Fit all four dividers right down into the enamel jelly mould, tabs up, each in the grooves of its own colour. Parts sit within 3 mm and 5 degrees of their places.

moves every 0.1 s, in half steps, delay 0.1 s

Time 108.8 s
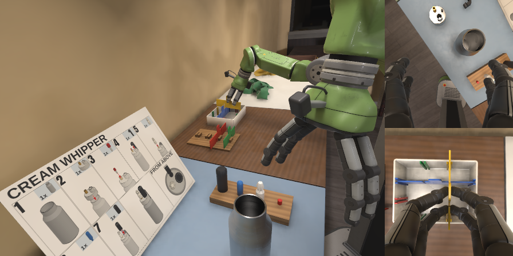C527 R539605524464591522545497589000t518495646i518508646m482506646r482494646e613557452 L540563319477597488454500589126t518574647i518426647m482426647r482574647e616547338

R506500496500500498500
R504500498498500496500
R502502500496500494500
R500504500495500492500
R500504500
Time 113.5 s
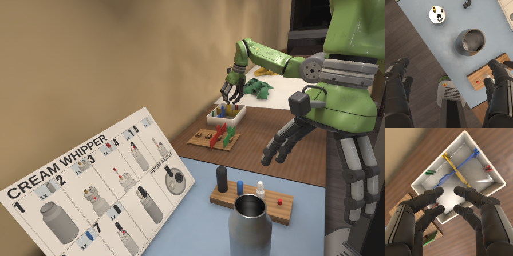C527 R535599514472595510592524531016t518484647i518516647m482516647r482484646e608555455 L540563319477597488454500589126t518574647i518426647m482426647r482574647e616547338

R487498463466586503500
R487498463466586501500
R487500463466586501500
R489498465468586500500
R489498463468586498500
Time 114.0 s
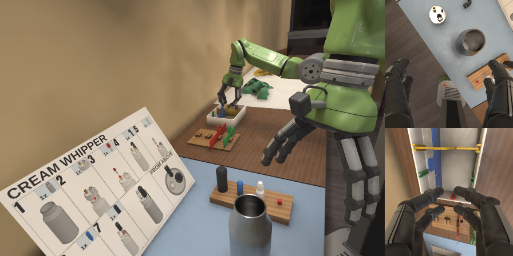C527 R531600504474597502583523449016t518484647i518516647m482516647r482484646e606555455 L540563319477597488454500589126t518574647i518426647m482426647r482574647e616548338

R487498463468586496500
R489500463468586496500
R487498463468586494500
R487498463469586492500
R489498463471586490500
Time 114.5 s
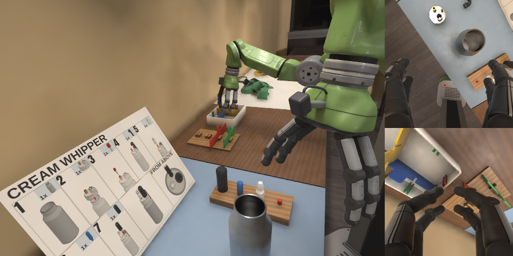C527 R527600494477597493519498402016t518484647i518516647m482516647r482484646e603557455 L540563319477597488454500589126t518574647i518426647m482426647r482574647e616548338

R489498465471586488500
R489500465471586488500
R487498465471586486500
R489498463471586484500
R487498463473586482500
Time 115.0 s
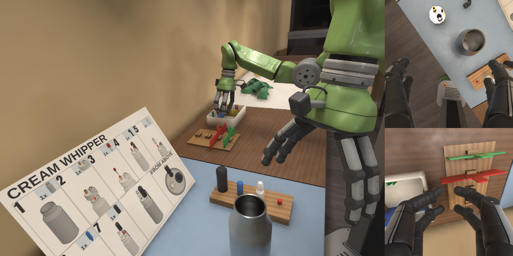C527 R524600485480597485442476422016t518484647i518516647m482516647r482484646e600559455 L540563319477597488454500589126t518574647i518426647m482426647r482574647e616548338

R487500463473586480500
R489498463473586480500
R489498463476586478500
R489498465476584476500
R489498465476580476500
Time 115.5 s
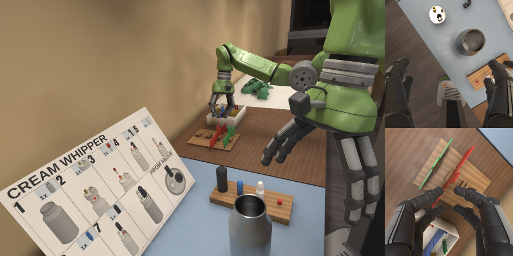C527 R520600475483596477402481494016t518484647i518516647m482516647r482484646e596561454 L540563319477597488454500589126t518574647i518426647m482426647r482574647e616548338

R490498469480574478500
R492498475485558483500
R495498482489538487500
R501498490494520494500
hold
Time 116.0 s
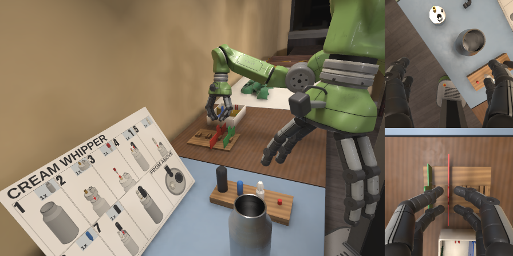C527 R517600468485595471411500546016t518484647i518516647m482516647r482484646e593562454 L540563319477597488454500589126t518574647i518426647m482426647r482574647e616548338

hold
R502500500e494510502
R504512502e498514502
R506524504e504512500
R508532505
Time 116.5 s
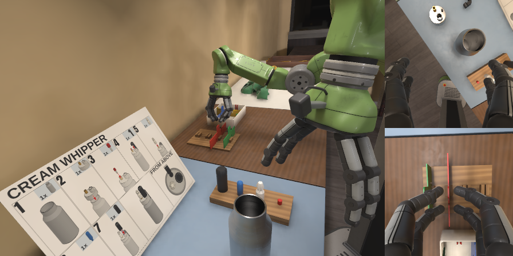C527 R517602469485595471412500547016t518484647i518516647m482516647r482484646e593564454 L540563319477597488454500589126t518574647i518426647m482426647r482574647e616548338

R508534507
R508536507500500502500
R508536507t500504500i500497500m500497500r500502500
R508534505t500506500i500494500m500495500r500505500
R508526505t500506500m500495500
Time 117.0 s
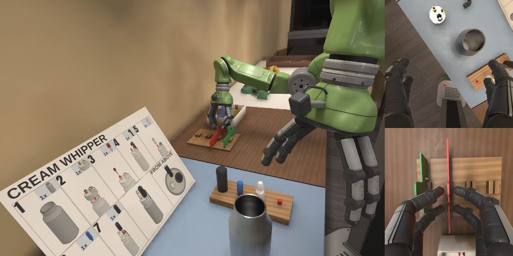C527 R518612470485594471412500547013t518486647i518515647m482515647r482485647e595567454 L540563319477597488454500589126t518574647i518426647m482426647r482574647e616548338

R506514502t500506500i500494500m500495500r500505500
R504504500t500506500i500494500m500495500r500505500
Ri500494500m500495500r500505500
Rt500501499i500499499m500494500r500505500
Rt500507497i500491496m500492497r500507497
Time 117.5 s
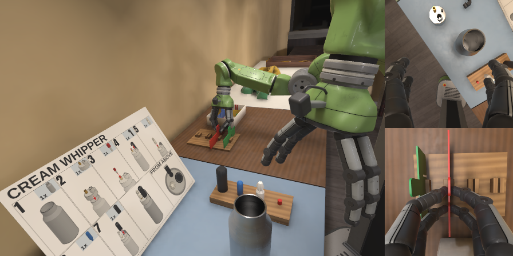C527 R519615471484594471412500547000t519493648i518509648m482509647r482492647e596568454 L540563319477597488454500589126t518574647i518426647m482426647r482574647e616548338

Rt500517491i500477487m500479488r500520488
Rt500526484i500465477m500467477r500532478
Rt500527483i500462474m500465475r500535476
R502488498r500534477
R502474498i500463475
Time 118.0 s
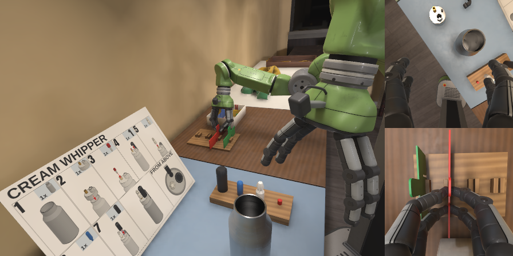C527 R519615471485594471412500547000t519495646i518507646m482506646r482494646e596568454 L540563319477597488454500589126t518574647i518426647m482426647r482574647e616548338

R502454498
R504436500
R505422508
R510420523500498500500
R512438529500480500500
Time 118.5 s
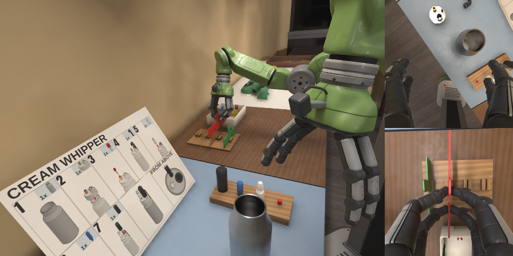C527 R519600472484594471412499547000t519495646i518507646m482506646r482494646e595565455 L540563319477597488454500589126t518574647i518426647m482426647r482574647e616548338

R508468525500450500500
R506488521500428500500
R507494519498420498500
R506494521498418500500
R508496525500420500500
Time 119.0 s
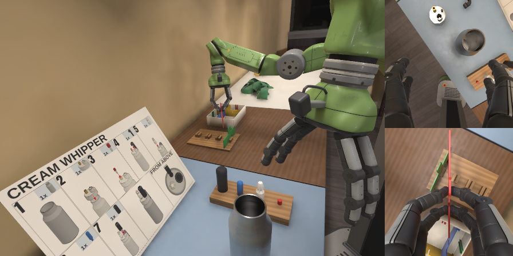C527 R522594479502594466400500494000t519495646i518507646m482506646r482494646e587551461 L540563319477597488454500589126t518574647i518426647m482426647r482574647e616548338

R514498529500420500500
R514498531500420500500
R514498533500420500500
R514498533500420500500
R514496531502420498500e476474500
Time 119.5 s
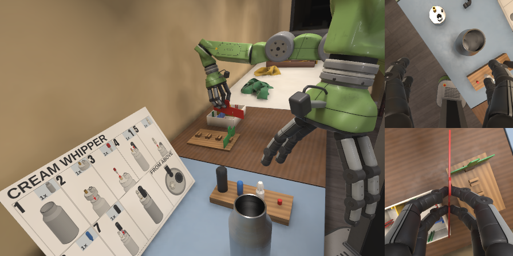C527 R525594488525594475430500428000t519495646i518507646m482506646r482494646e578535465 L540563319477597488454500589126t518574647i518426647m482426647r482574647e616548338

R514498529502420498500e482492495
R514498529500420498500e493502491
R514498531500420500500e501508488
R516498531502420500500e509512485
R516498531502420498500e517518481
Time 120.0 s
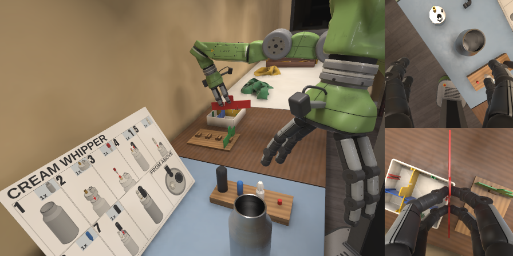C527 R528594497536593499497500400000t519495646i518507646m482506646r482494646e575532464 L540563319477597488454500589126t518574647i518426647m482426647r482574647e616548338

R516498529502420498500e524520480
R514498525502420498500
R513498519502420498500
R511498511502422498500
R511502513502430498500
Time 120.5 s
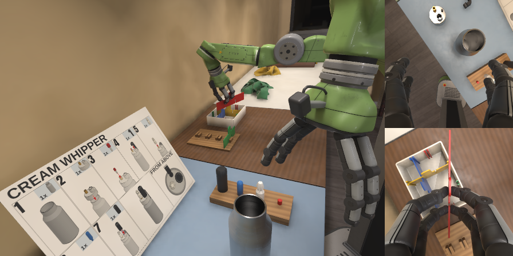C527 R531594505528593525566501425000t519495646i518507646m482506646r482494646e583537458 L540563319477597488454500589126t518574647i518426647m482426647r482574647e616548338

R514508523502444500500
R514518529500464500500
R510528523
R507526513
hold
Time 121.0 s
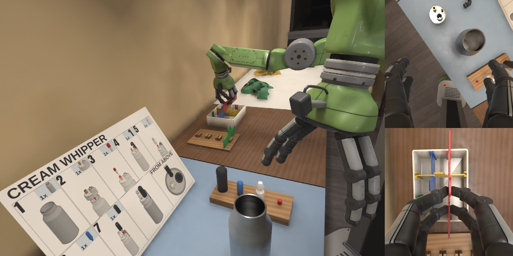C527 R533599510518593533588500452000t519495646i518507646m482506646r482494646e591541455 L540563319477597488454500589126t518574647i518426647m482426647r482574647e616548338

hold
R504498498
R504498498
R504500498
R504504500500498498500
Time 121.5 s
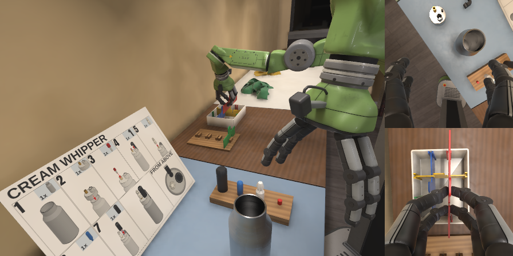C527 R533600511518593534588501452000t519495646i518507646m482506646r482494646e591542455 L540563319477597488454500589126t518574647i518426647m482426647r482574647e616548338

R504508500498496496500
R504508500498496496500
R504508500
R504508498500498498500
R504508498
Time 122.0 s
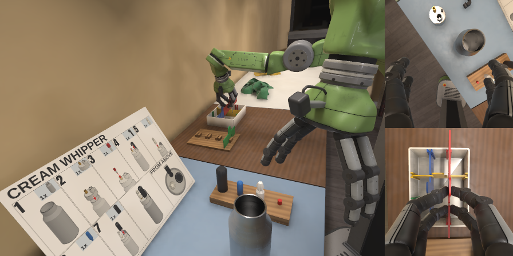C527 R533602511520592533589498454000t519495646i518507646m482506646r482494646e591543456 L540563319477597488454500589126t518574647i518426647m482426647r482574647e616548338

R502508498
R502508500
R502508500
R502508498
R502504494
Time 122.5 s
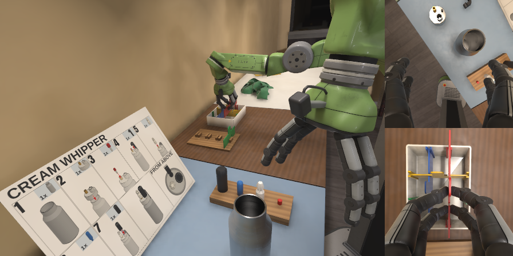C527 R533605511520592533589497455000t519495646i518507646m482506646r482494646e590544456 L540563319477597488454500589126t518574647i518426647m482426647r482574647e616548338

R500502494500500500500
R500500496498500500500
R502500496496500502500
R504502498494500504500
R504504500494500504500t500525485
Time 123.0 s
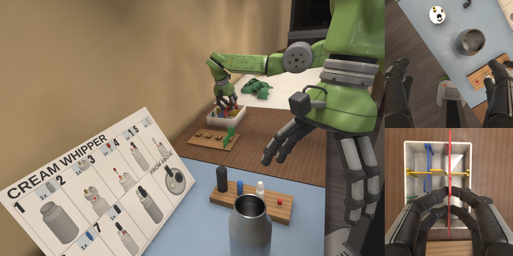C527 R533606511519593532589497455000t519495646i518508646m482506646r482494646e590544456 L540563319477597488454500589126t518574647i518426647m482426647r482574647e616548338

R504504502
R504506500498500502500
R504506500
R504508500
R504510500
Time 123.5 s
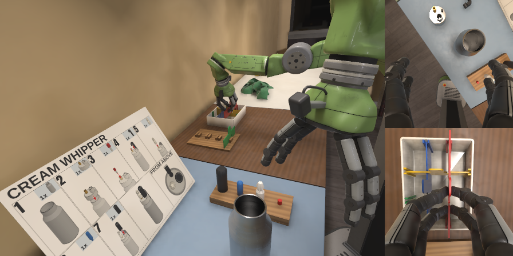C527 R533608511518594529589497455000t519495646i518507646m482506646r482494646e591545457 L540563319477597488454500589126t518574647i518426647m482426647r482574647e616548338

R504510500
R504508500
R504508498
R502510498
R502510498
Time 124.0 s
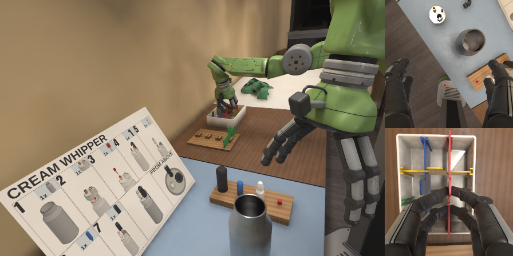C527 R534611511518594529589497455000t519495646i518507646m482506646r482494646e591546457 L540563319477597488454500589126t518574647i518426647m482426647r482574647e616548338

R502510498
R504510498
R504508498
R504508498
R502510498
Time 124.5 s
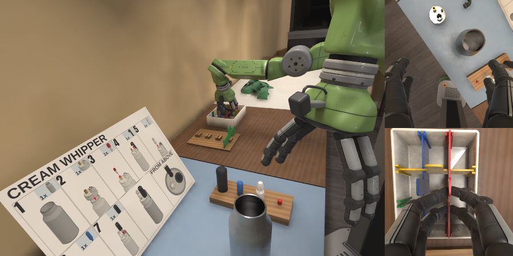C527 R533614511518594529589497455000t519495646i518507646m482506646r482494646e590547457 L540563319477597488454500589126t518574647i518426647m482426647r482574647e616548338

R502510498
R504510500
R504506500
R502502498
hold
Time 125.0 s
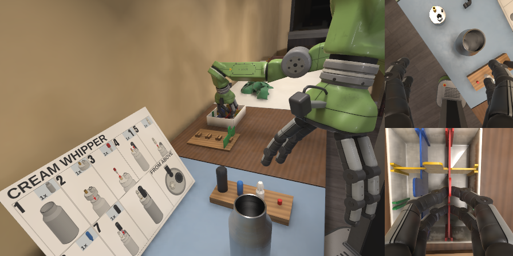C527 R533617511518594529589497455000t519495646i518507646m482506646r482494646e590548457 L540563319477597488454500589126t518574647i518426647m482426647r482574647e616548338

hold
R502500498t500513493i500480489m500481489r500519490
R504498498t500499500i500499500m500499500r500501500
Ri500501500m500501500r500499500
Rt500499500i500501500m500501500r500499500
Rt500499499i500501499m500501499r500499499
Rt500498499i500502499m500502499r500498499
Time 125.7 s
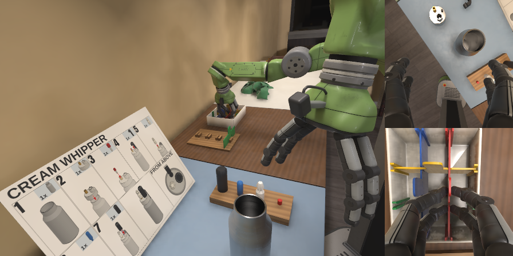C527 R534617511518594529589497455001t519493647i518510647m482508647r482491646e590548457 L540563319477597488454500589126t518574647i518426647m482426647r482574647e616548338

Rt500491500i500508500m500508500r500492500
Rt500490500i500507500r500491500
Rt500494501i500504501m500505501r500494501
R500494500t500499500i500501500r500499500
R502478500
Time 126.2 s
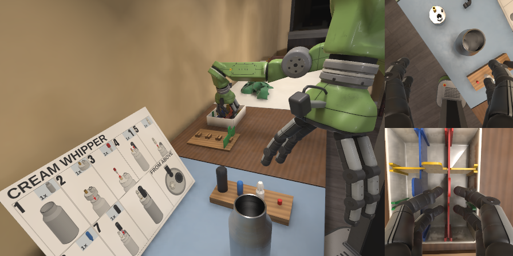C527 R534617511518594529589497455017t519483647i518516647m482515647r482483646e590548457 L540563319477597488454500589126t518574647i518426647m482426647r482574647e616548338

R502460498r500501500
R502434494
R499416484
R494432447e506468480 Le498502500
R489466407498502502500
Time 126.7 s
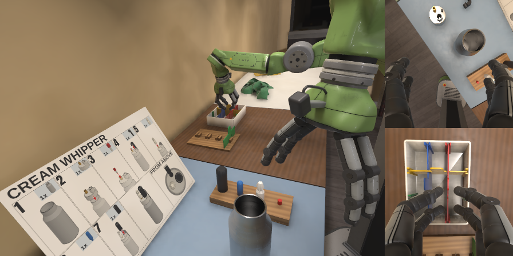C527 R533602509517594529589498455016t519484646i518516646m482516647r482484646e591544456 L540563319477597488454500589126t518574647i518426647m482426647r482574647e616547338

R487488383
R485498377
R484502374498500502500
R483502376e501514464
R485502383498502502500
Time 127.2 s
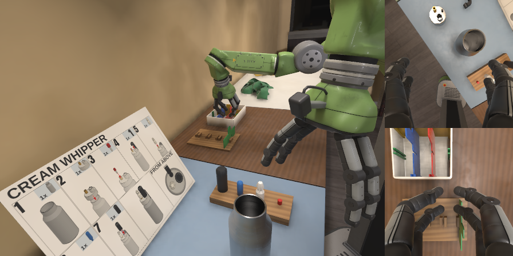C527 R528600478515595528589499454016t519484646i518516646m482516647r482484646e595543446 L540563319477597488454500589126t518574647i518426647m482426647r482574647e616548338

R488502395498502502500
R490500419498502502500
R494500443
R498500470
R501500490
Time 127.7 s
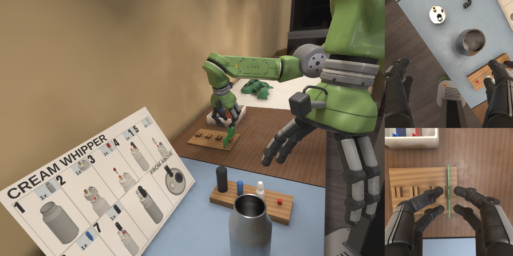C527 R525600456515595528588500453016t519484646i518516646m482516647r482484646e594544439 L540563319477597488454500589126t518574647i518426647m482426647r482574647e616548338

hold
hold
hold
hold
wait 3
R500514500
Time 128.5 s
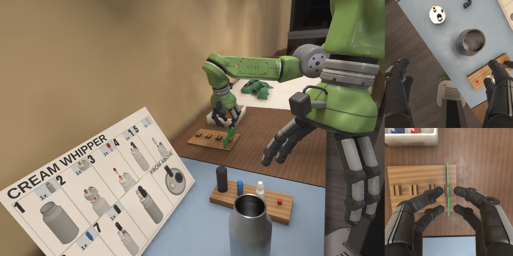C527 R525601456515595527588500453016t519484646i518516646m482516647r482484646e593544439 L540563319477597488454500589126t518574647i518426647m482426647r482574647e616548338

R496528500500500502500
R498534500
R500534498
R502536498
R502534498t500502500i500498500m500497500r500502500
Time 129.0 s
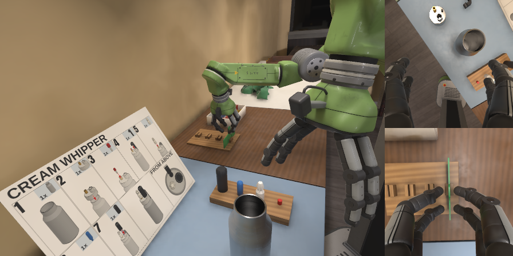C527 R524608456515595527588500453016t519484646i518516646m482516647r482484646e593548439 L540563319477597488454500589126t518574647i518426647m482426647r482574647e616548338

R502532498t500505500i500495500m500495500r500504500
R502526498m500494499
R502514498t500505500i500495500m500494499r500504500
R502504500t500504500i500495500m500495500r500504500
Rt500504500i500495500m500496500r500504500
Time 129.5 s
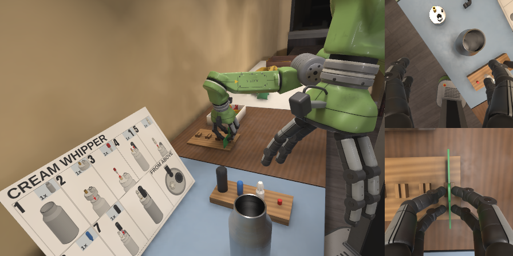C527 R524615455514595527588500453006t519489646i518511647m482510646r482487646e593552439 L540563319477597488454500589126t518574647i518426647m482426647r482574647e616548338

Rt500505500i500495500m500501500r500504500
Rt499500500i500498500r500504500
Rt500499500i500500499r500504501
Rt500505498i500492497m500493498r500505498
Rt500517492i500478489m500479490r500518490
